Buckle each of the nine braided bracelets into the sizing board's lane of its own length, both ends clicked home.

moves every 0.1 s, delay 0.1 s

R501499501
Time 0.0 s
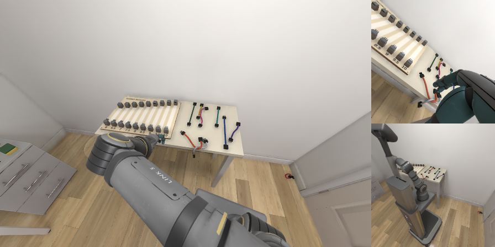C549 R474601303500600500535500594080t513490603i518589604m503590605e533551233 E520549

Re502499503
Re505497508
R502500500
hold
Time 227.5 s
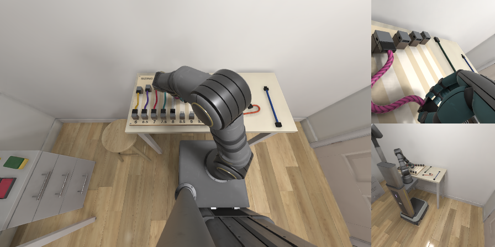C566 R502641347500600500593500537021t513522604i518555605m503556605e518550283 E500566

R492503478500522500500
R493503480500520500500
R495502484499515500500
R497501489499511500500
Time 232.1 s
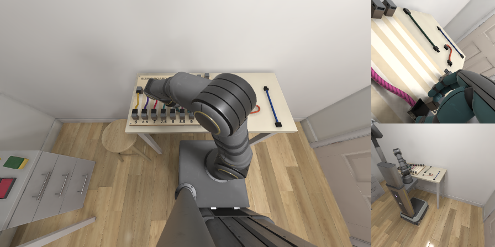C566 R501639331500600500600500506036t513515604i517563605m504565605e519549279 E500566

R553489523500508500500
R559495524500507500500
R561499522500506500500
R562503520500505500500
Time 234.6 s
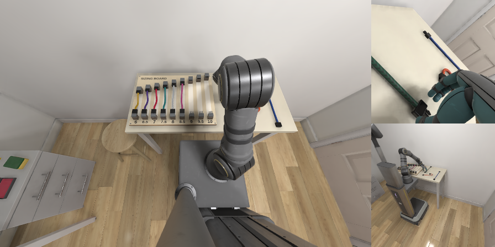C566 R568649350500600500600500493036t513515604i517563605m504564605e530550292 E500566

hold
R500501500
Rt500503500i501497500m500498500
Rt500505500i501495500m500496500
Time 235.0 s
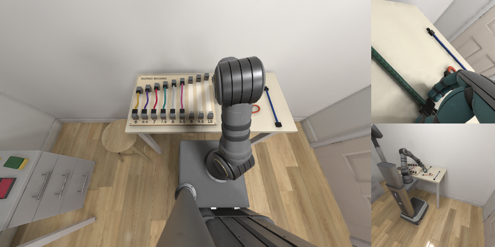C566 R568652351500600500600500493036t513515604i517563605m504564605e529551294 E500566

hold
Rt500504500i500495500m500496500
Rt500503500i500495500m500496500
Rt500503500i500495500m500496500
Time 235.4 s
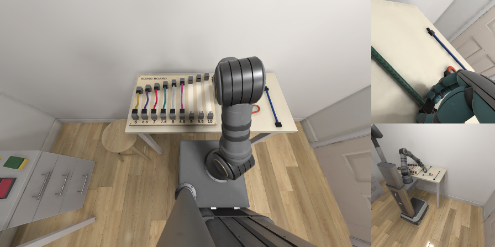C566 R568652350500600500600500493026t513520604i518558605m504559605e529551294 E500566

Rt500498500i500499500m500496500
Rm500496500
Rt500504499i499496499m499500500
Rt501513498i499491498m500499500
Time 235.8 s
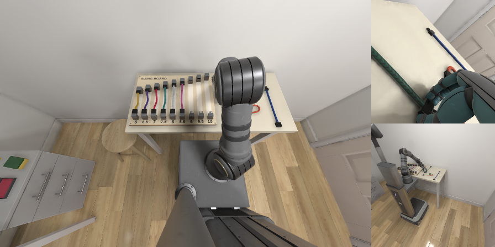C566 R568652350500600500600500493025t513519604i518556606m504556605e529551294 E500566

Rt501520495i499488496m500497498
Rt502520495i500488496m500495498
Ri500486496m500494498
hold
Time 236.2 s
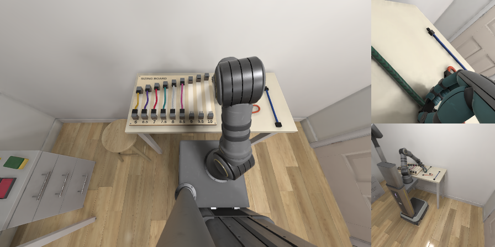C566 R568652350500600500600500493021t512522604i517555605m504556605e529551294 E500566

hold
Rt502519494
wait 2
R500494502500499500500
R500488504500497500500
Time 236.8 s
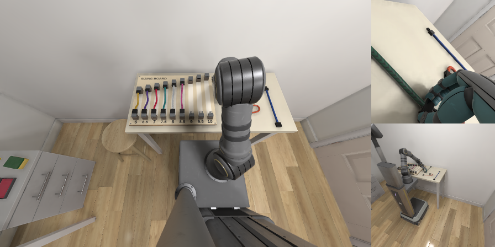C566 R568652350500600500600500493021t512522604i518555606m504556605e529551294 E500566

R501482509500491500500
R501481514500485500500
R501482518500480500500
R501485520500477500500
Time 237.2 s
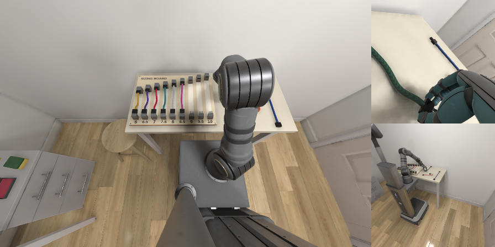C566 R568646354500600500600500505021t513522604i518555606m504556605e531549291 E500566

R501488520500476500500
R501490519500476500500
R501491518500476500500
R501491518500476500500
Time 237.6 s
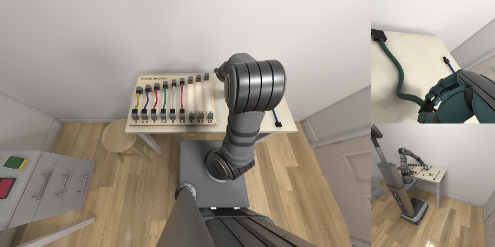C566 R568642360500600500595500532021t513522604i518555606m504556605e533548288 E500566

R501491518500475500500
R501492517500476500500
R502492516500476500500
R502492516501476500500
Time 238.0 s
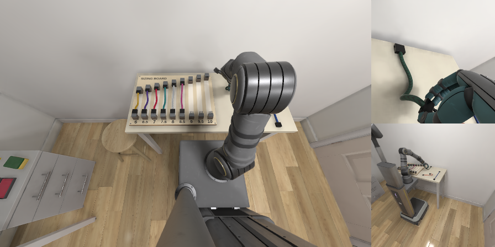C566 R568639366500600499582500558021t513522604i518555606m504556605e536547287 E500566

R502491515501475500500
R502491515500475500500
R502491514500476500500
R502491513500476500500
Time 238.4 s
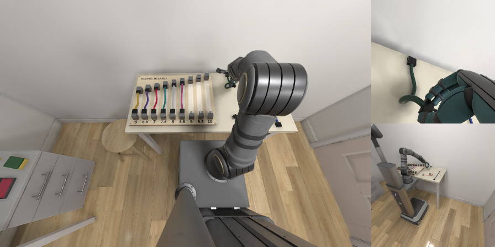C566 R569637371500600500561500579021t513522604i518555606m504556605e539546286 E500566

R502491512500476500500
R502490511500475500500
R502490510500475500500
R502489509500475500500
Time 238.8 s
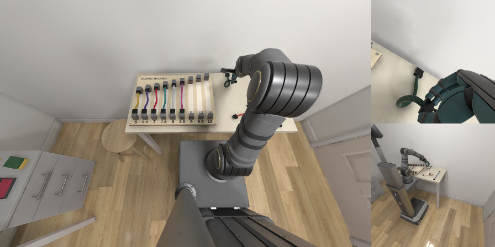C566 R569634375500600499541500591021t513522604i518555606m504556605e544546285 E500566

R501488508500475501500
R501487508500475501500
R501487507500475501500
R501486505500475500500
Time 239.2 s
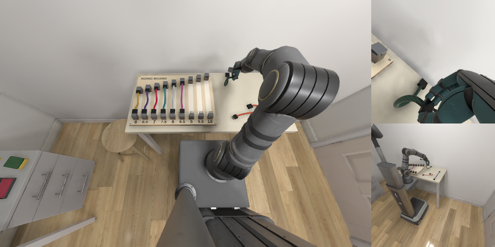C566 R569629378500600499509501600021t513522604i518555606m504556605e550547285 E500566

R501486504501475500500
R501485502501475500500
R501484501500475500500
R500483499500476500500
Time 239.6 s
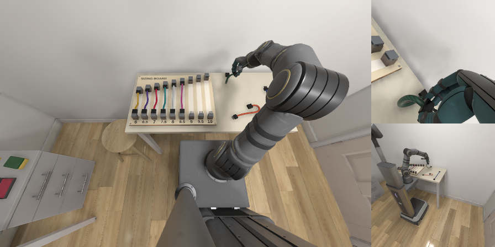C566 R570625379500600500480500598021t513522604i518555606m504556605e555548285 E500566

R499481498500476500500
R499480496500476500500
R498478494500475500500
R497477491500475500500t503519494i498486495
